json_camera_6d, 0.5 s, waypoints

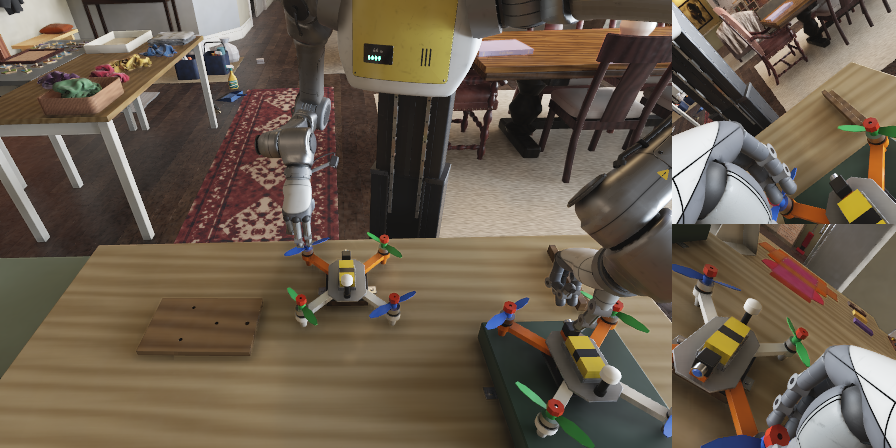R -75 37 1008, 4 81 58, -8 59 -81, 13, tips 16 34 134, 26 63 135, 7 63 135, -11 47 60. L 371 135 634, 3 80 60, -4 60 -80, 33, tips 15 -26 134, 25 -75 135, 7 -75 135, -11 -43 71. Base. Camera 1532, -3 -80 -59
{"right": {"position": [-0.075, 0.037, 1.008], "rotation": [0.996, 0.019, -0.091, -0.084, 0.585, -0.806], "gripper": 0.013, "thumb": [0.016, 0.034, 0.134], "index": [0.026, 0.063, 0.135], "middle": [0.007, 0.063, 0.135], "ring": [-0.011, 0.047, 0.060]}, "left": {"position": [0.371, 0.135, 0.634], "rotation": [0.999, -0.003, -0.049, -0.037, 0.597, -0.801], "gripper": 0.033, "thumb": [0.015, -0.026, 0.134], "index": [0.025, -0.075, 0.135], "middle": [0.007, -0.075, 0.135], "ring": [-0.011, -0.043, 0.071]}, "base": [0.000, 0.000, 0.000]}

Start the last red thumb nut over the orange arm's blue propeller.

{"right": {"position": [-0.074, 0.037, 1.008], "rotation": [0.996, 0.021, -0.088, -0.084, 0.585, -0.807], "gripper": 0.015, "thumb": [0.016, 0.033, 0.134], "index": [0.026, 0.064, 0.135], "middle": [0.007, 0.064, 0.135], "ring": [-0.011, 0.046, 0.060]}, "left": {"position": [0.372, 0.135, 0.635], "rotation": [0.999, -0.002, -0.048, -0.037, 0.597, -0.801], "gripper": 0.033, "thumb": [0.015, -0.026, 0.134], "index": [0.025, -0.075, 0.135], "middle": [0.007, -0.075, 0.135], "ring": [-0.011, -0.044, 0.070]}, "base": [0.000, 0.000, 0.000]}
